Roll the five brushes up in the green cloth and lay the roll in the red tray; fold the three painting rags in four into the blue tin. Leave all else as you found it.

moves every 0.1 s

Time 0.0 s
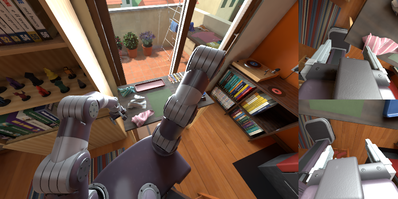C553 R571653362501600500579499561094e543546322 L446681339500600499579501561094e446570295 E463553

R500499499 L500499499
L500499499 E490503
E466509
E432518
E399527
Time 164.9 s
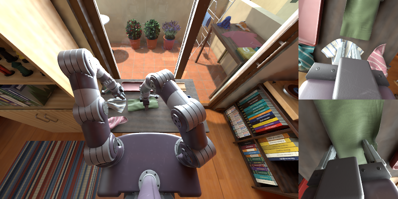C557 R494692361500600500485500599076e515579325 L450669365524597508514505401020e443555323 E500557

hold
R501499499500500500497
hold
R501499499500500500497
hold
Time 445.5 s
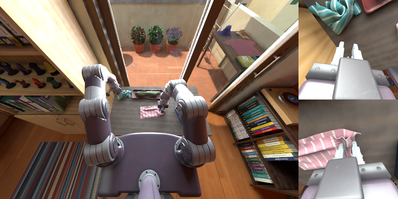C557 R531724366498600500600502503024e538604336 L431693387500600508577506437026e440582338 E500557

hold
R500502498500500500497
hold
R501502498500500501497
hold
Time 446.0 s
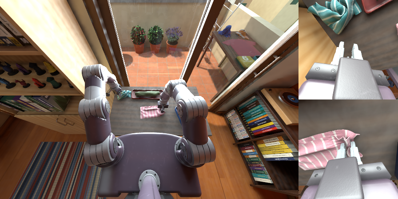C557 R531724366498600500600502503016e538604336 L431693387500600508577506437026e440582338 E500557

R501502498500500500497
hold
R500502498499500500497
hold
hold
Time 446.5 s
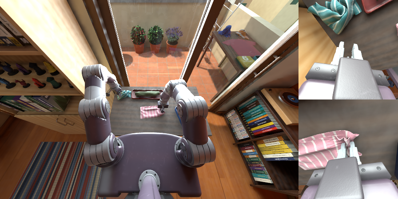C557 R531724366498600500600502503013e538604336 L431693387500600508577506437026e440582338 E500557

R501502498500500500497
hold
R501502498500500500497
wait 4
R501502498500500500495
R501502498500500500504
R501502498500500500504
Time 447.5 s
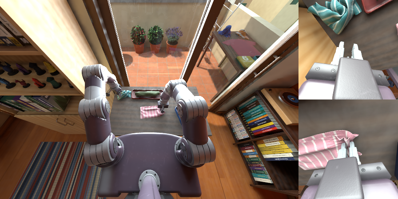C557 R531724366498600500600502503012e538604336 L431693387500600508577506437026e440582338 E500557

hold
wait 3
R500498498
R500495498499501499500
R500492498
R500490498500500499500
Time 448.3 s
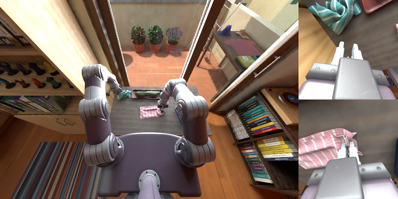C557 R531722366499600500600501502011e537602336 L431693386500600508577506437026e440582337 E500557

R500489499
R499489498500500499500
R498487499
R498485498
R497484498
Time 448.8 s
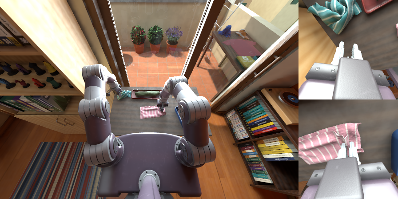C557 R530715365500600500600500503011e536596334 L431693387500600508577506437026e440582337 E500557

R497484498
R497485498
R498487498
R499491498
R499494499
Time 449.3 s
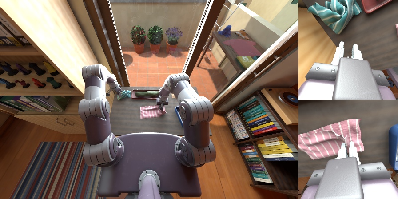C557 R529709365500600500600500503011e536590333 L431693387500600508577506437026e440582338 E500557

hold
hold
hold
R499489499
R497479498500499500500
R496474497
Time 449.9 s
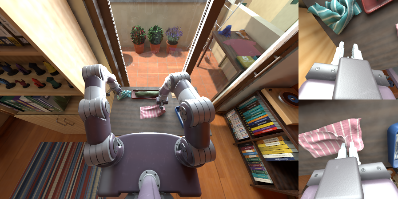C557 R528704365500600500600500503011e535586331 L431693386500600508577506437026e440582337 E500557

R495474497500499500500
R495474498500499500500
R496475497499498500500
R497475497
R499474497500498500500
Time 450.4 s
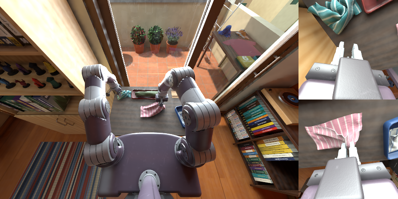C557 R525691364500600500600500505011e535576326 L431693387500600508577506437026e440582338 E500557

R502474497
R506475496500498500500
R509476495500497500500
R510476495500497500500
R511476495499497499500
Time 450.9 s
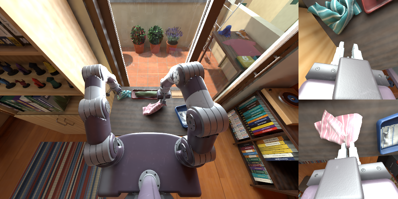C557 R528678362499600500600501510011e537565320 L431693387500600508577506437026e440582338 E500557

R511476495499497499500
R512477495500497500500
R513478495500497500500
R516480494500497500500
R520482495500497500500
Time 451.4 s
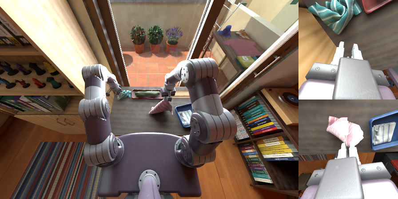C557 R535667360500600500599500515011e542557314 L431693387500600508577506437026e440582338 E500557

R522485494499496500500
R524486494499496499500
R524487495500496499500
R524487495500497500500
R522487495500497500500
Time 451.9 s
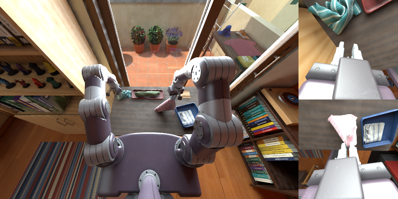C557 R547660357500600500598500522011e548552309 L431693387500600508577506437026e440582338 E500557

R519488495500497500500
R513492497
R507496498500499499500
R503498499
hold
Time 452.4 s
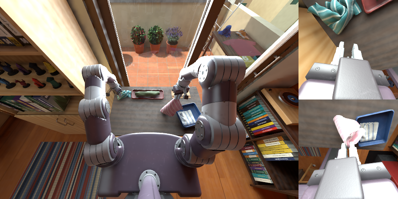C557 R553656356500600500597500525011e551550307 L431693387500600508577506437026e440582338 E500557

hold
R500499498
hold
hold
hold
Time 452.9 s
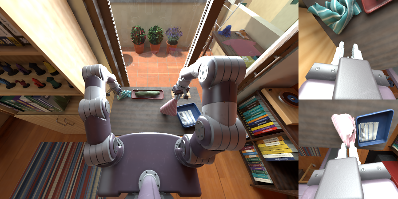C557 R553656356500600500597500525011e551550307 L431693387500600508577506437026e440582338 E500557

hold
hold
hold
hold
hold
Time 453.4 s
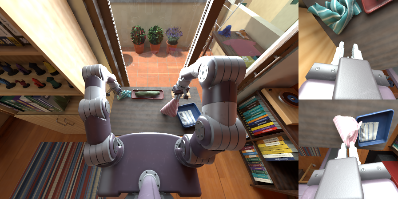C557 R553656356500600500597500525011e551550307 L431693387500600508577506437026e440582338 E500557

hold
hold
hold
hold
hold
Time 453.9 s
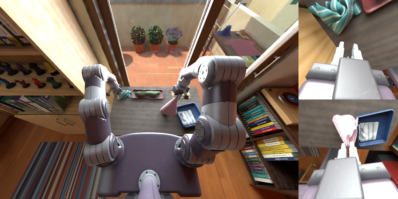C557 R553656356500600500597500525011e551550307 L431693387500600508577506437026e440582338 E500557

hold
hold
hold
hold
hold
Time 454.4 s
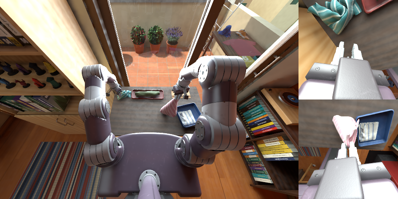C557 R553656356500600500597500525011e551550307 L431693387500600508577506437026e440582338 E500557

hold
hold
hold
hold
hold
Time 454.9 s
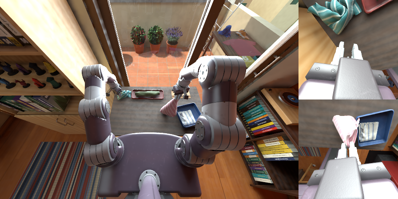C557 R553656356500600500597500525011e551550307 L431693387500600508577506437026e440582338 E500557

hold
hold
hold
hold
hold
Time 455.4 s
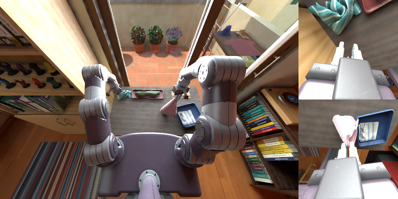C557 R553656356500600500597500525011e551550307 L431693387500600508577506437026e440582338 E500557

hold
hold
hold
hold
hold
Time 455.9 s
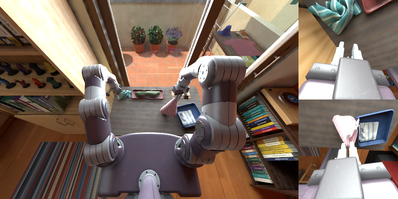C557 R553656356500600500597500525011e551550307 L431693387500600508577506437026e440582338 E500557

hold
hold
R493500501
R486500504
R482501505
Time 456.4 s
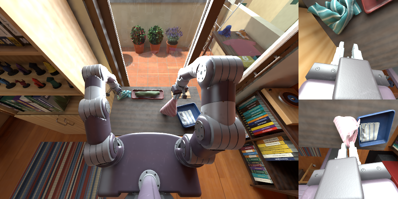C557 R550656357500600500597500525011e549551307 L431693387500600508577506437026e440582338 E500557

R482501505
R482500505
R483500505
R483502504
R483503503
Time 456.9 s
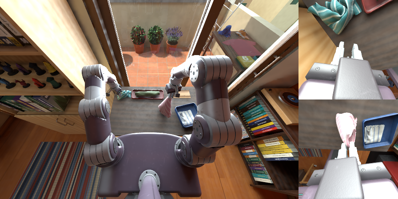C557 R540657360501600500597500525011e545552310 L431693387500600508577506437026e440582338 E500557

R484506500
R486509498
R486512495
R486513494
R486514494
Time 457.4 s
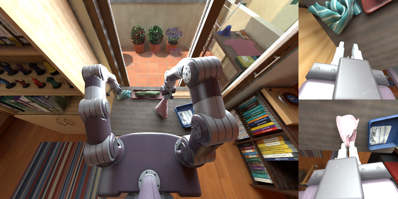C557 R532663359500600500597500525011e541555312 L431693387500600508577506437026e440582338 E500557

R487513494
R487513494
R487513494
R486514494
R486514494
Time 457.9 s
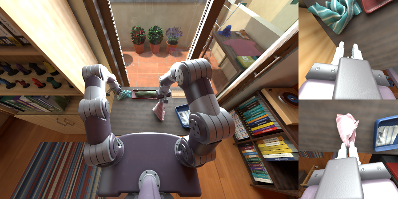C557 R525670357500600500597500525011e536559315 L431693387500600508577506437026e440582338 E500557

R485515494
R484516493
R483517492
R483518493
R483518493
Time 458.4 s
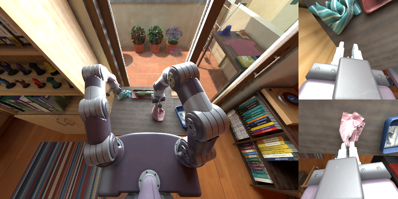C557 R516680354500600500597500525011e530565317 L431693387500600508577506437026e440582338 E500557

R483518493
R483517493
R484517493
R484518493
R483518493
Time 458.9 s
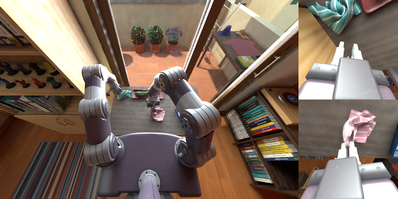C557 R507689351500600500597500525011e523572319 L431693387500600508577506437026e440582338 E500557

R483517493
R483517493
R484517494
R484516494
R484515494
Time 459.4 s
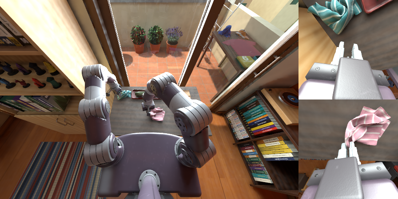C557 R498699348500600500597500525011e515580320 L431693387500600508577506437026e440582338 E500557

R484515494
R485516494
R485516494
R485515495
R484515495
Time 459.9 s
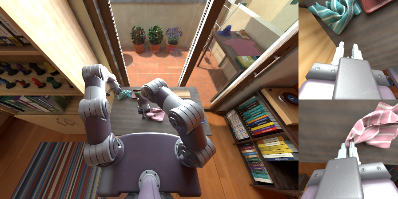C557 R489708345500600500597500525011e508588320 L431693387500600508577506437026e440582338 E500557

R484514495
R485513494
R486511495
R486509495
R486506496
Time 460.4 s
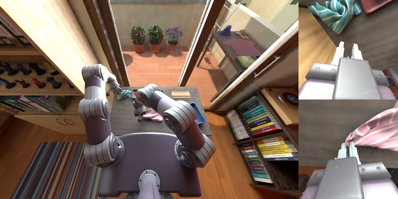C557 R481715343500600500597500525011e503596318 L431693387500600508577506437026e440582338 E500557

R487505495
R487505495500500500500
R487505495
R487505496
R487505496
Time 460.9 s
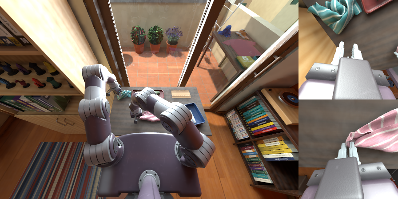C557 R473718341500600500597500525011e498600316 L431693387500600508577506437026e441582338 E500557

R488504496
R489504496
R493502497
R497501498
hold
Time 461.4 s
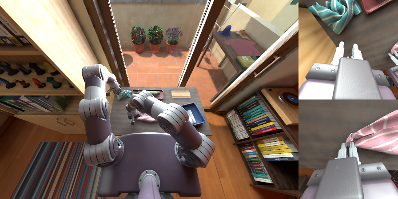C557 R469720340500600500597500525011e496603315 L431693387500600508577506437026e441582338 E500557

R500499499
hold
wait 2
R501499499500500500531
R501498499
R501496500
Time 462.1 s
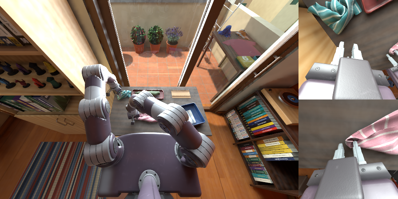C557 R468720339500600500597500525042e495603315 L431693387500600508577506437026e441582338 E500557

R502493500500498500500
R502487500500496500500
R503482501500495500500
R506478503500493500500
R510478504500491500500
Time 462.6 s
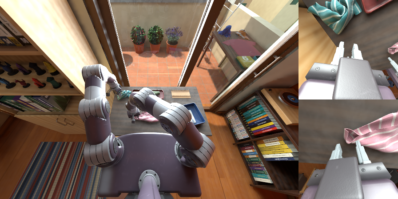C557 R469713341500600500595500532042e497597315 L431693387500600508577506437026e441582338 E500557

R517481506500488500500
R524484508500485500500
R530486511500483500500
R533488512500482500500
R534489512500481500500
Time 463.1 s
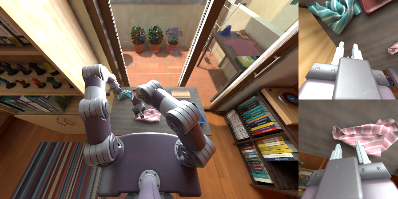C557 R482705346499600500582501557042e505588318 L431693387500600508577506437026e440582338 E500557

R534489512500481500500
R534490511500481499500
R532492511500481499500
R529494510500482500500
R527497509500482500500
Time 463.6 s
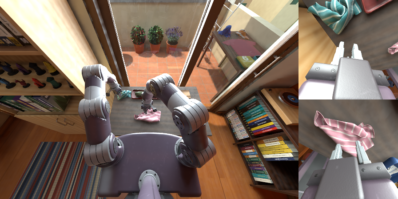C557 R498700352499600499558501581042e516582323 L431693387500600508577506437026e440582338 E500557

R525499509501482499500
R525500508501483499500
R524500507500483500500
R524501507500483500500
R524501508500483500500
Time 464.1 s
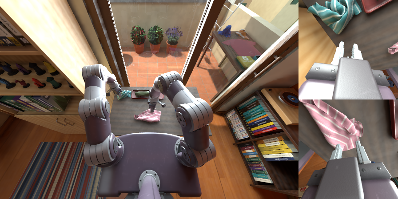C557 R511701357500600500530500595042e524582326 L431693387500600508577506437026e440582338 E500557

R524500508500483500500
R522500507500485500500
R519500505501487500500
R513500503501490499500
R508500502500494499500
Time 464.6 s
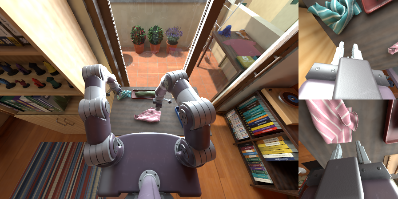C557 R521701361500600500505500600042e530582328 L431693387500600508577506437026e440582338 E500557

hold
hold
hold
R499500500501497500494 L512502490500503500514
R497502500500494500500 L523506481499506500500
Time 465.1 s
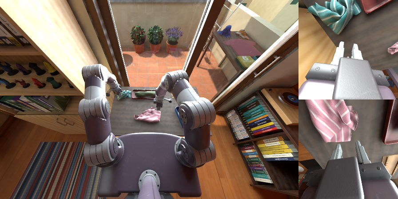C557 R522701361500600500501500600036e531583329 L432694385500600508576505436037e441582337 E500557

R497504500500492500500 L528508478498508501500
R496504501500492501500 L528508478498508501500
R496504501500492501500 L528508478498507500500
R496503501500492500500 L527508478498507500500
R496503501501492500500 L527508478498507500500
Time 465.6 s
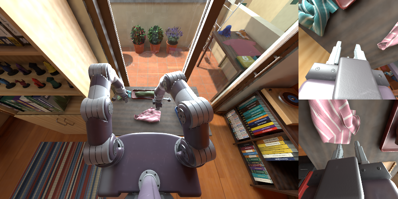C557 R519704362500600499487501599036e529586330 L447698374500600505567504426040e449580337 E500557

R496503501501492500500 L526508478498507500500
R496504500500492500500 L523507479498507500500
R496503500500492500500 L521507481499506500500
R495503501500492500500 L520507482499506500500
R495504501500492500500 L519507482499506500500
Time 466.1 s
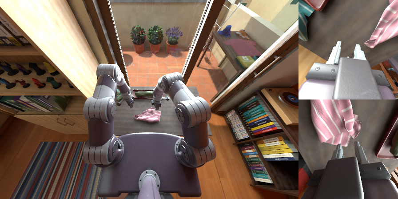C557 R517706363500600500472500596036e527588330 L458703364499600503558502418040e458580337 E500557

R496504501500492500500 L518507482499506500500
R496503500501492501500 L518507482499506500500
R496503500501493501500 L519506483499506500500
R496504500500493500500 L518506482499506500500
R496504501500492500500 L517506483499506500500
